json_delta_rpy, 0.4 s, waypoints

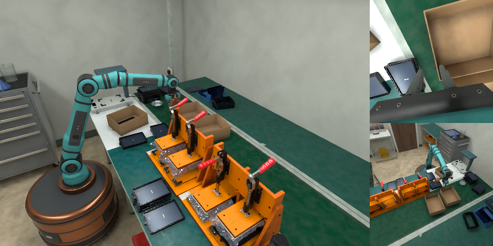R 843 -107 149, 3 -1 -100, 99 -13 3, 40. Base. Camera 168 -1445 967, 42 73 -54, 86 -51 -1

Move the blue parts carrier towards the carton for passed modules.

{"arm": {"position": {"x": -115.7, "y": 5.6, "z": 115.2}, "rotation": {"roll": -3.2, "pitch": -13.2, "yaw": -0.1}}}
